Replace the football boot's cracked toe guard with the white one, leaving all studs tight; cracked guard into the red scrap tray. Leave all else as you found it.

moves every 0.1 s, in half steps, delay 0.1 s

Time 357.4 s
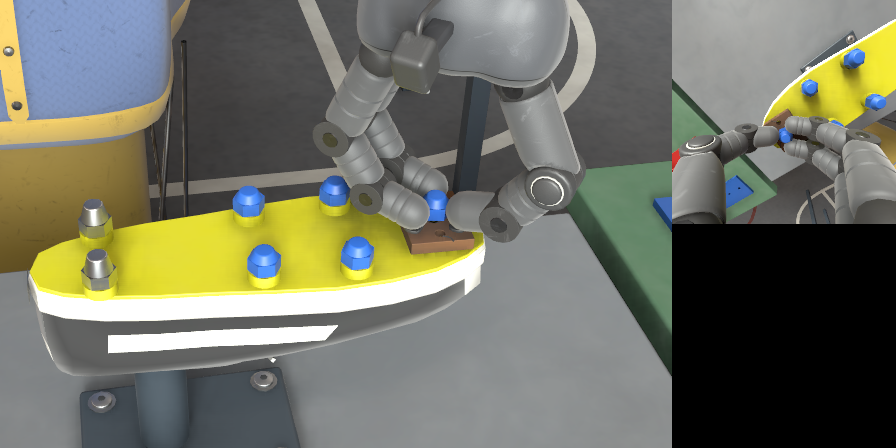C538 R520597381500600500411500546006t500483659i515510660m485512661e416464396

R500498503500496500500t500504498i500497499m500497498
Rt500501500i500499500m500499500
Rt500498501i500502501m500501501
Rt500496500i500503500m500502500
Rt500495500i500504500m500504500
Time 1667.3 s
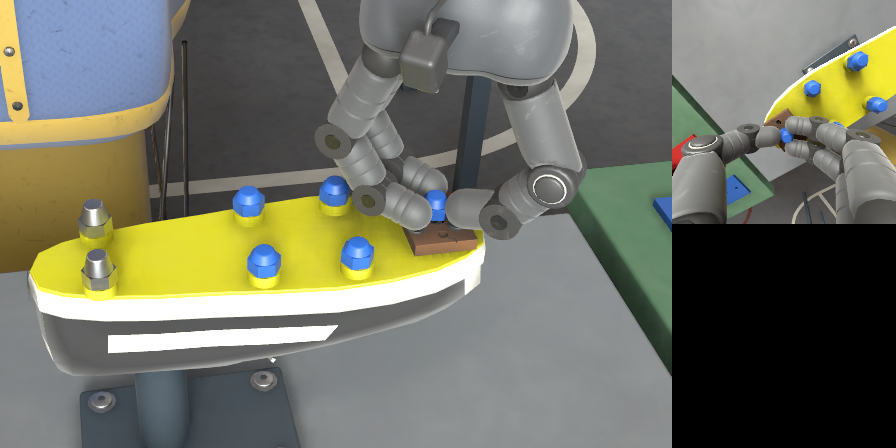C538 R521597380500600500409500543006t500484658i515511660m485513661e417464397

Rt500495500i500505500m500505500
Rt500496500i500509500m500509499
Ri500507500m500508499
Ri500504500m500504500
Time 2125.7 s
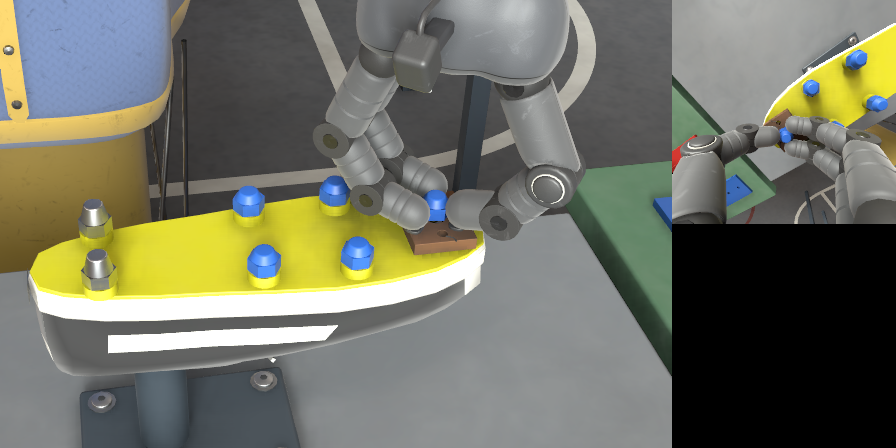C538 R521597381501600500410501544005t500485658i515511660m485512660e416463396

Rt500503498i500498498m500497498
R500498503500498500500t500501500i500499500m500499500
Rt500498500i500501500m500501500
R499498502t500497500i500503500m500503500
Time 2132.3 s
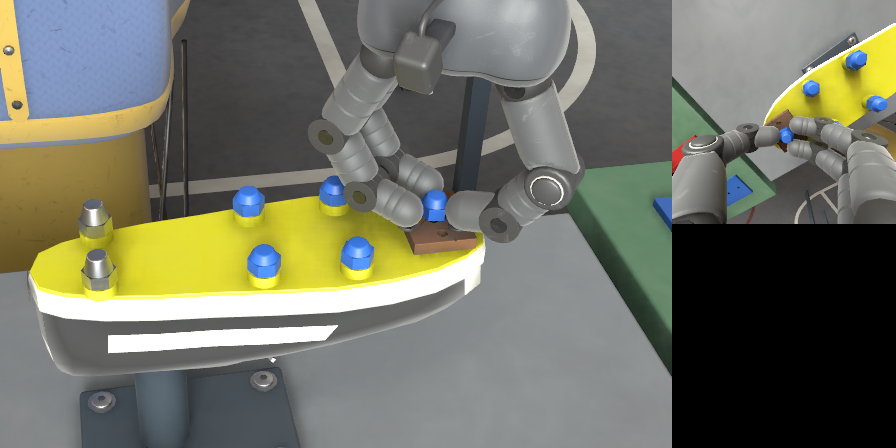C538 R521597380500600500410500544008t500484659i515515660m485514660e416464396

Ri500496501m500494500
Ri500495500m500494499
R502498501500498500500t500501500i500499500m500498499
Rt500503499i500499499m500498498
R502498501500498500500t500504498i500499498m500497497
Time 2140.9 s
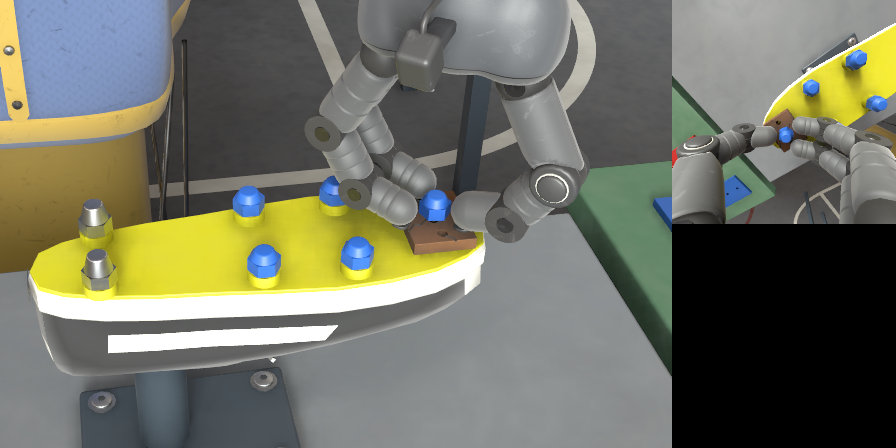C538 R520597381500600499410500544014t500482658i515518660m485518660e417463396

R500498503t500503500i500495500m500495500
Ri500495500m500495500
Rt500498500i500495500m500495500
Ri500500499m500494500
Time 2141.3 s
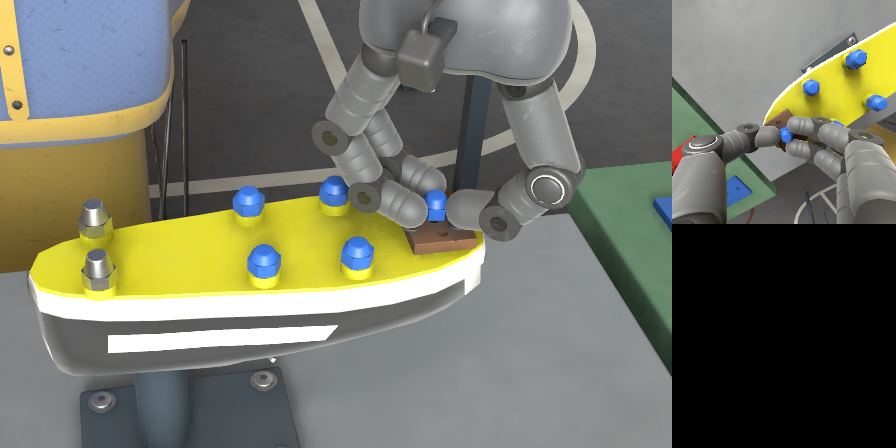C538 R521597381500600500410500544006t500484659i515512660m485512661e417464396

Rt500501499i500500499m500499499
R502498501500498500500t500504498i500499499m500499498
Rt500505498i500498499
R500498503500498500500t500503499
Rt500499500i500499500m500499500
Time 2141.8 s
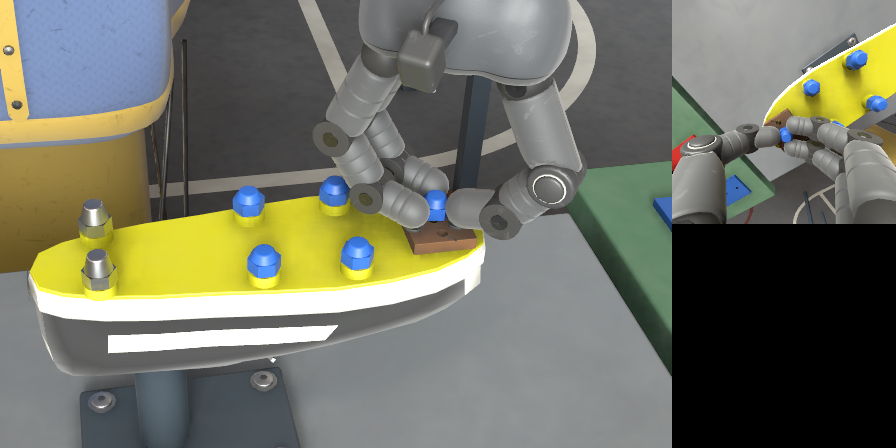C538 R521597381500600500410500543004t500485658i515512660m485511660e417464396

Rt500498500i500501500m500500501
Rt500496500i500503500m500502500
Rt500496500i500504500m500503500
Rt500495500i500505500m500505500
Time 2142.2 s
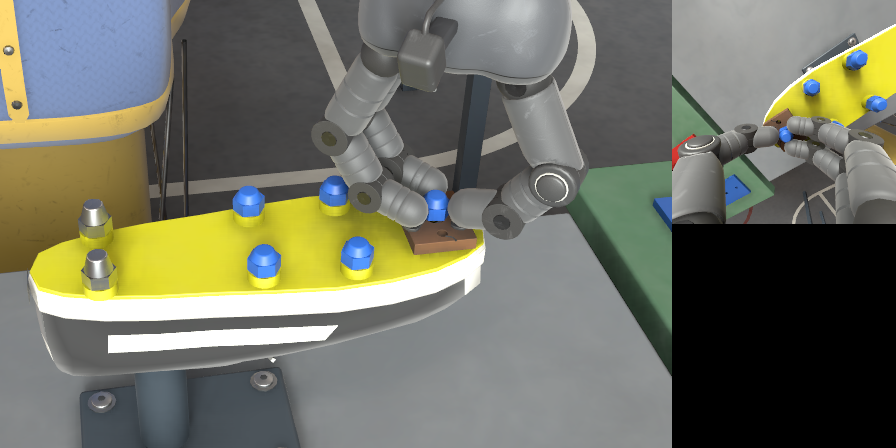C538 R521597381500600500410500543009t500482658i515513660m485512661e417464396

Ri500507500m500509500
Ri500505500m500507499
hold
Rt500500501m500501500
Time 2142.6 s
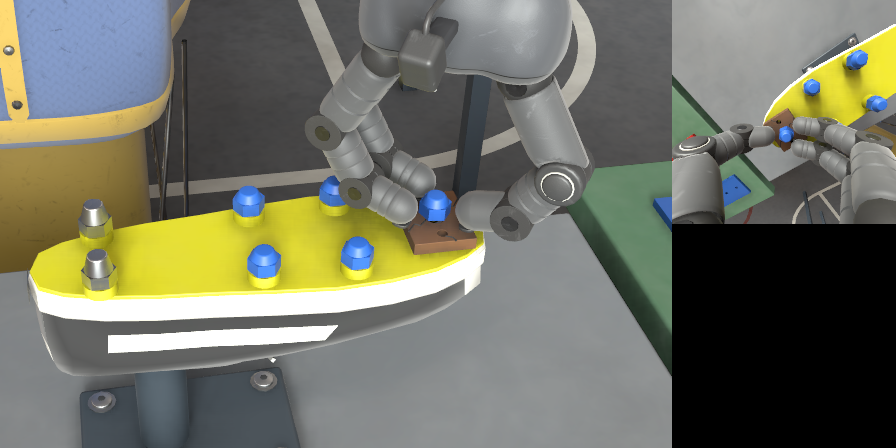C538 R521597381500600500410500543021t500478658i515520660m485521660e417464396

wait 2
R500498500500502500500
R500498500500504500500t500505500i500496500m500496500
Rt500506500i500495500m500495500
R499498502m500495500
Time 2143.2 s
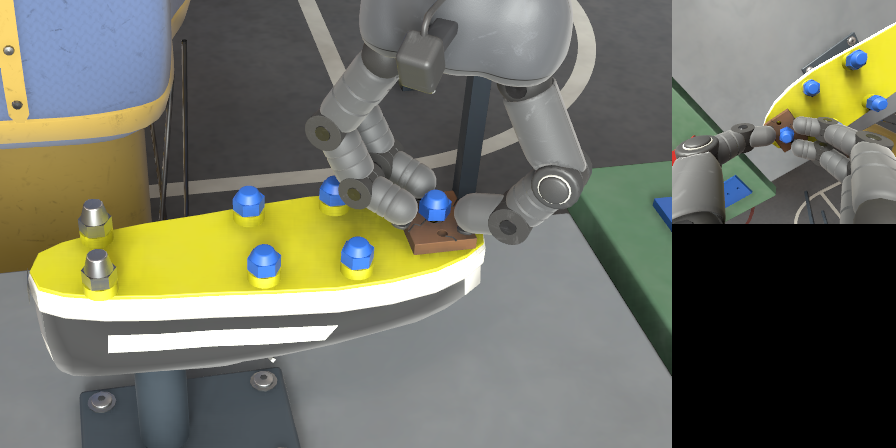C538 R521597381500600500410500544016t500480659i515519660m485519660e417464396

Rt500504500i500495500m500495500
Rt500503500i500495500m500495500
Rt500498500m500495500
Ri500495500m500494499
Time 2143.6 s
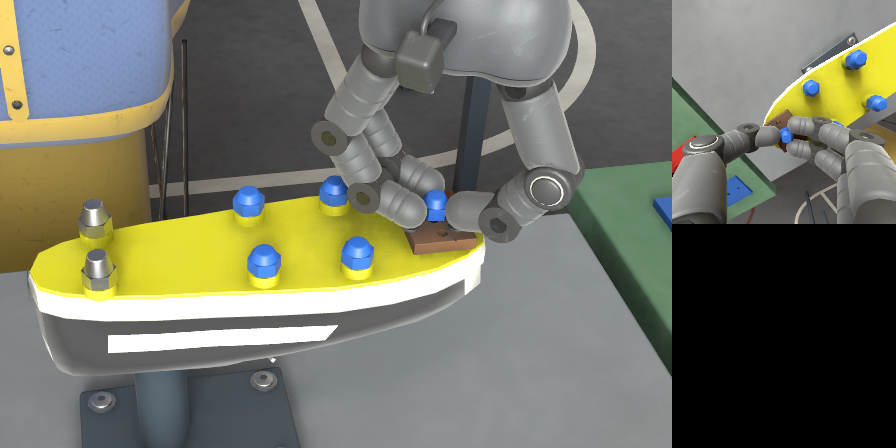C538 R521597380500600500410500544006t500484659i515513660m485514661e417464396

Ri500495500m500494499
Rt500501499i500500499m500499499
R502498501500498500500t500504498i500500499m500498498
Rt500505497i500499498m500497497
R502498501500498500500t500504498i500498499m500497498
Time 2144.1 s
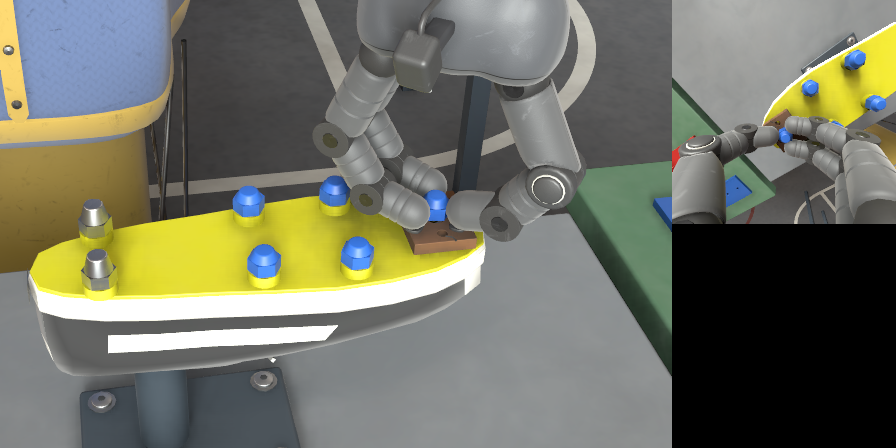C538 R520597381500600500410500544005t500484658i515511660m485512660e417464396

Rt500499500i500499500m500499500
Rt500497501i500501501m500501501
Rt500496501i500502500m500502500
Rt500495501i500504500m500504500
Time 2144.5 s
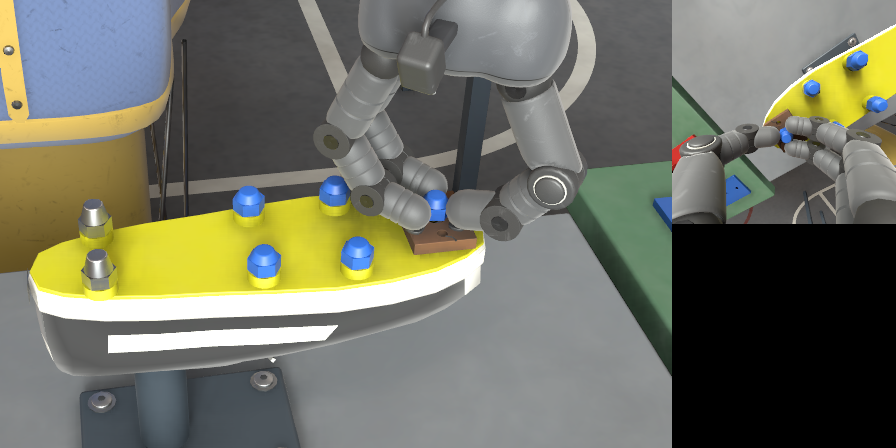C538 R521597381500600500410500543007t500483658i515511660m485512661e417464396

Rt500495500i500505500m500505500
Ri500509500m500509500
Rt500499500i500507500
Ri500504500m500504499
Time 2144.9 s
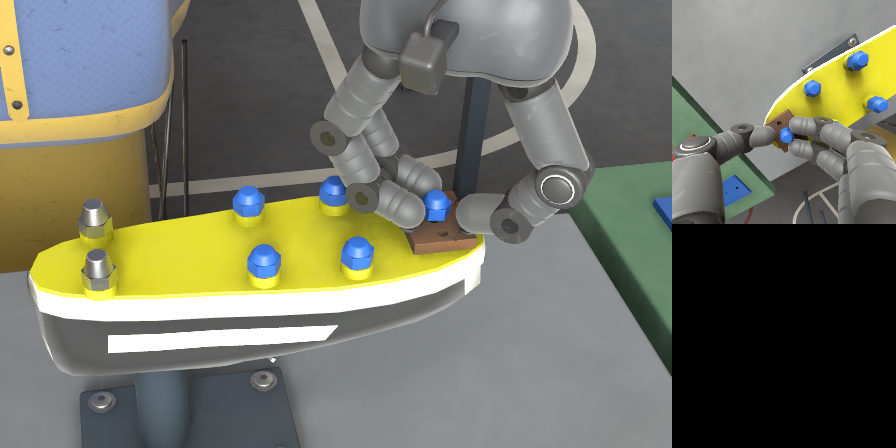C538 R521597380500600500410500543017t500478659i515517660m485518661e417464396

Rm500500499
Rm500499500
hold
R498498503
R498498503500502500500t500504500i500496500m500496500
Rt500505500i500495500m500495500
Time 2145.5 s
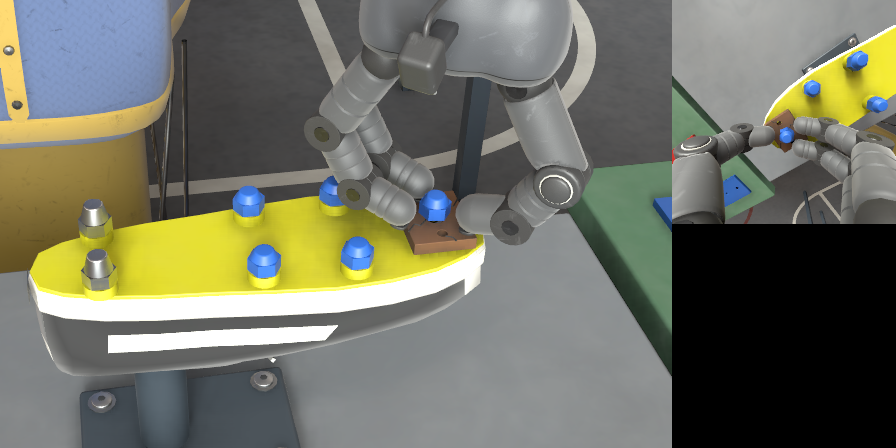C538 R520597381500600500410500543020t500478659i515520660m485521660e417464396

Ri500495500m500495500
Rt500504500i500495500m500495500
Rt500503500i500495500m500495500
Rt500500499i500495500m500495500
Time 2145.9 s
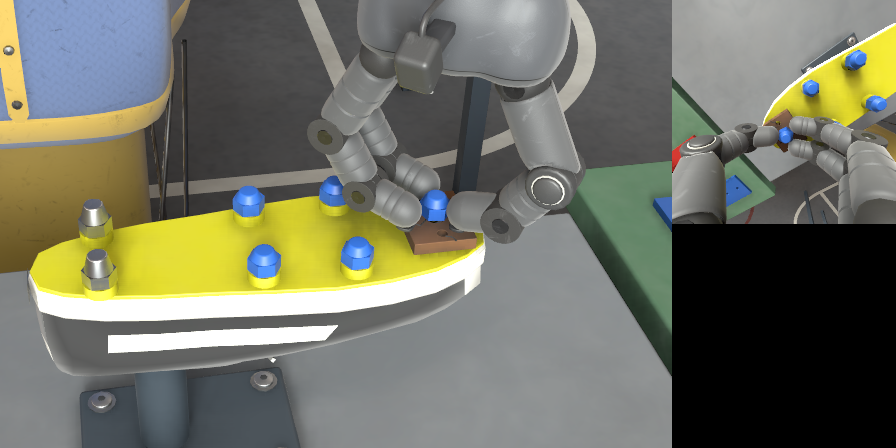C538 R520597381500600500410500544009t500483659i515514660m485515660e417464396

Rt500498500i500495500m500495500
Ri500495500m500494500
Rt500501500i500500499m500499499
Rt500503499i500499499m500498498
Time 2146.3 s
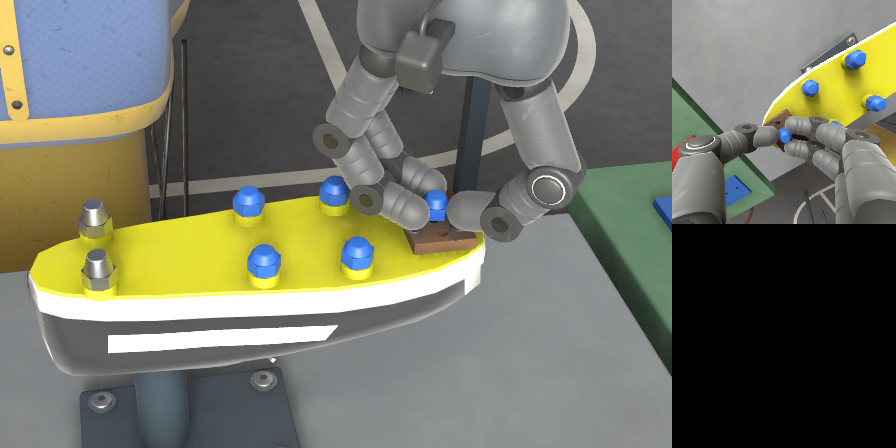C538 R520597381500600500410500544006t500482659i515509661m485511661e416464396

R502498501498498499500t500505497i500498498m500497497
Rt500504498m500497498
R500498503500498500500t500501500i500499500m500499500
Rt500498501i500501501m500501501
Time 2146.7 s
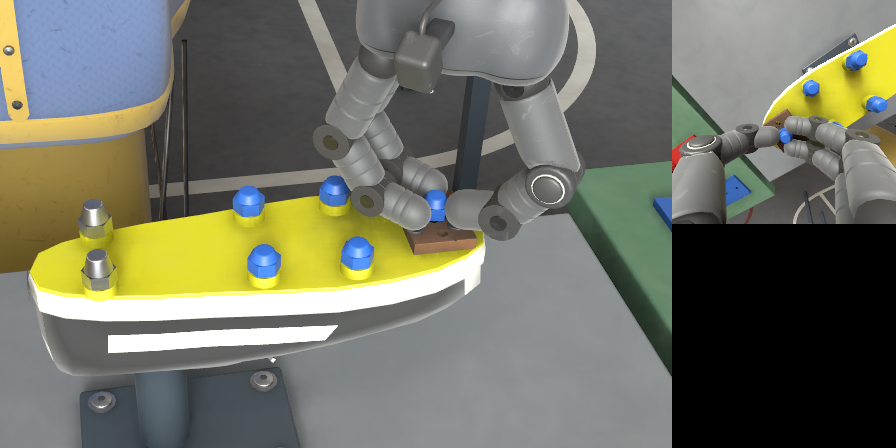C538 R520597381500600499410500543004t500484658i515510660m485511660e416464396

Rt500496501i500503501m500503501
Rt500495500i500504500m500504500
Rt500494500i500505500m500505500
R499498502i500510500m500510500
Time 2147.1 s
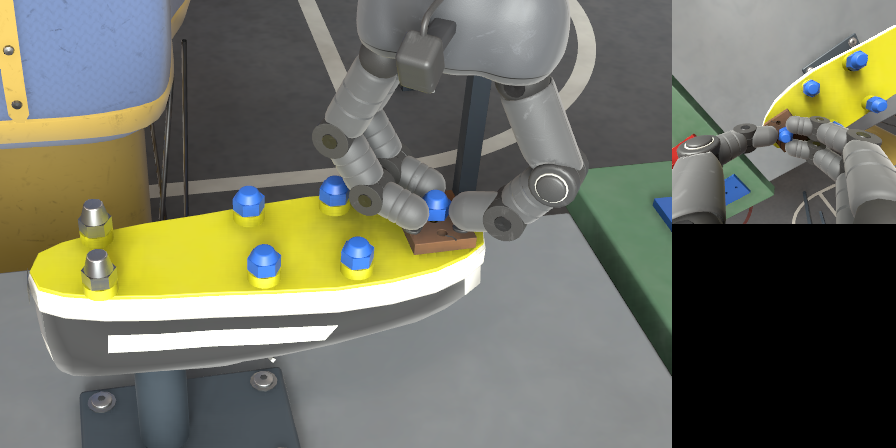C538 R520597381500600500410500543010t500480659i515512660m485513661e416464396

Rt500499500i500507500m500509500
hold
Rm500501500
Rt500501500m500499500
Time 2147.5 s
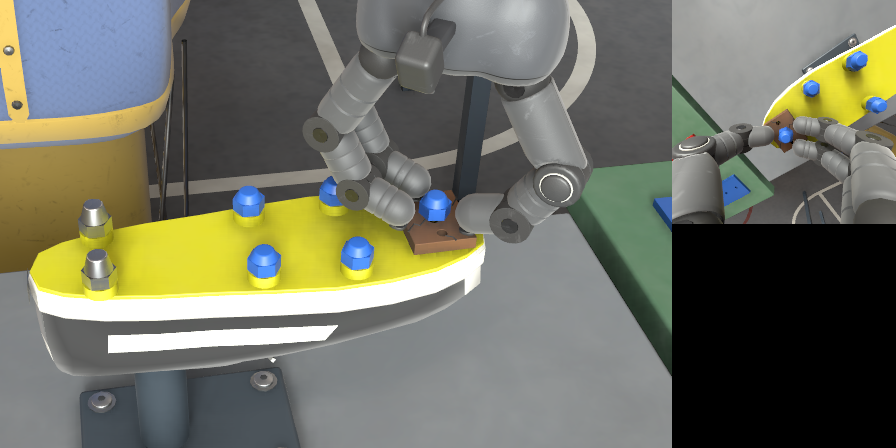C538 R520597381500600500410500543022t500477659i515520660m485522661e416464396

Rm500498500
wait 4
R502498501500502500500
R503498502500504500500t500504500i500495500m500495500
R500498503500504500500t500505500
Ri500495500m500494500
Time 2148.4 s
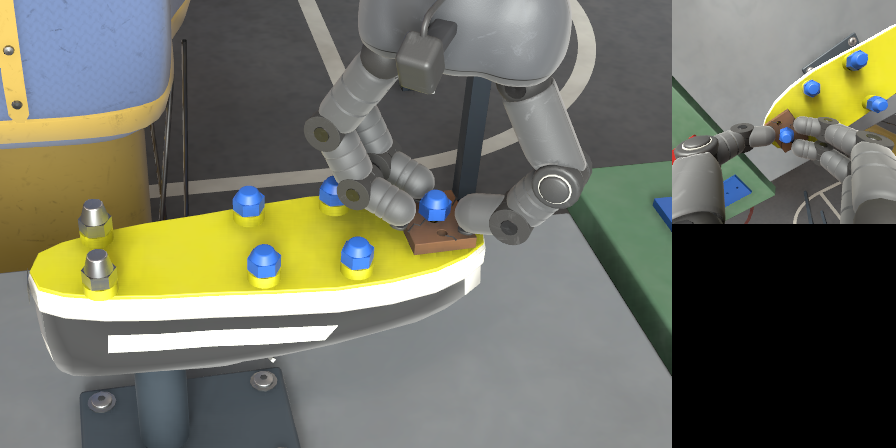C538 R521597381500600500410500544019t500479659i515520660m485520660e417464396

Rt500504500i500494500m500494500
Rt500503500i500495500m500494500
Rt500503500i500494500m500494500
Rt500498499i500494499m500494499
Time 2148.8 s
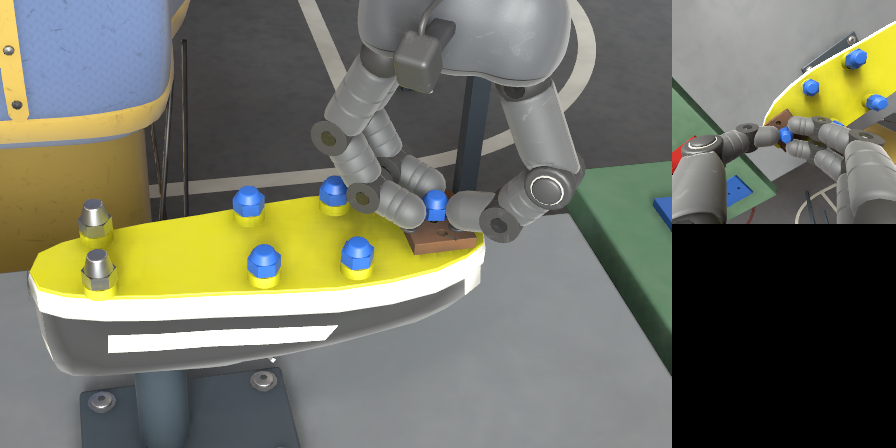C538 R521597381500600500411500545006t500484659i515512661m485512661e416464396

Rt500501499i500499499m500499499
R502498501t500503498i500499498m500498498
R502498501500498500500t500506497i500498497m500498497
Ri500497498m500497498
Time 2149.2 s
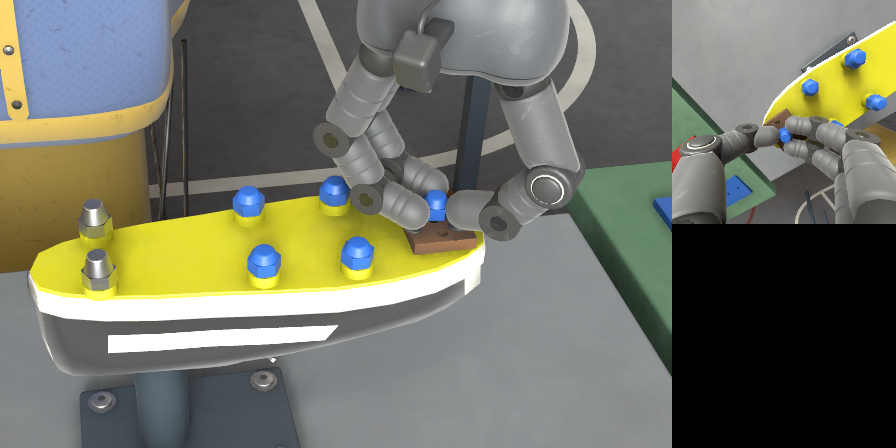C538 R521597381500600500410500545005t500484658i515511660m485511661e417464396

R500496503500498500500t500503499i500498499
R500496503500498500500t500501500i500499500m500499500
Rt500498500i500501500m500501500
Rt500497500i500503500m500502500
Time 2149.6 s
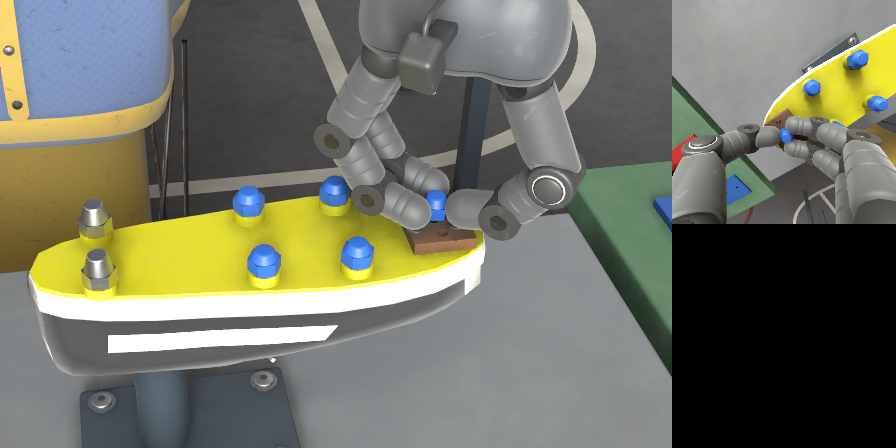C538 R521597381500600500410500543004t500485658i515511660m485512660e417464396

Rt500496500i500504500m500504500
Rt500495500i500505500m500505500
Rt500496500i500508500m500509500
Ri500506500m500506500
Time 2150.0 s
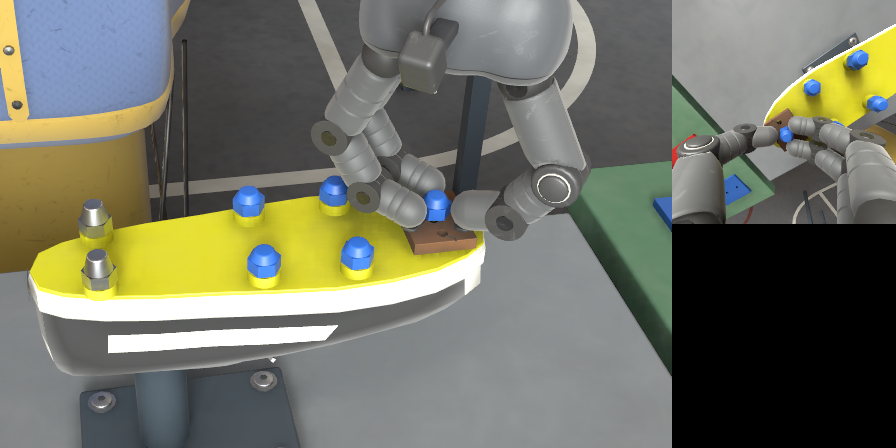C538 R521597381500600500410500543014t500480658i515516660m485516661e417464396

hold
Ri500501500
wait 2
R499498502
R499498502500502500500t500505500i500496500m500495499
R499498502500504500500i500495500
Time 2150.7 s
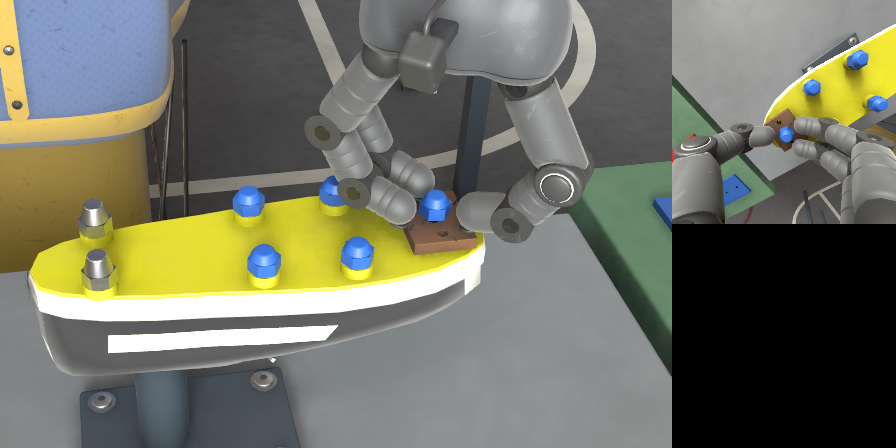C538 R521597381500600500410500543020t500478658i515521660m485521661e417464396

Rt500505500i500495500m500495500
Rt500503500i500495500m500495500
Rt500503500i500495500m500495500
Rt500503500i500495500m500495500
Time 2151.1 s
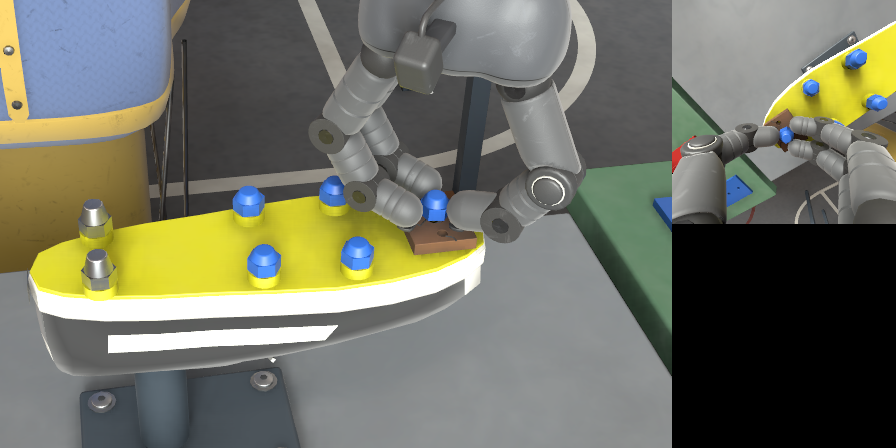C538 R521597381500600500411500545009t500484659i515514660m485514660e416464395

Rt500498500i500495500m500495500
Ri500499500m500495500
Rt500501499i500499499m500499499
R500498500498498499500t500504498i500498498m500498498
Rt500506498i500497498m500497498
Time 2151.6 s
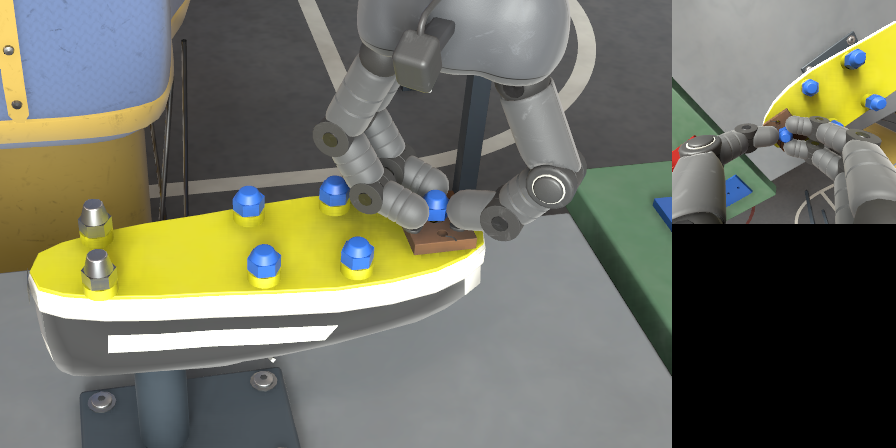C538 R520597381500600500410500544006t500483658i515511660m485511661e416464395

R502498501500498500500t500503499m500497499
Rt500500499i500499500m500499500
R499498502500498500500t500498500i500501500m500501500
Rt500496500i500503500m500502500
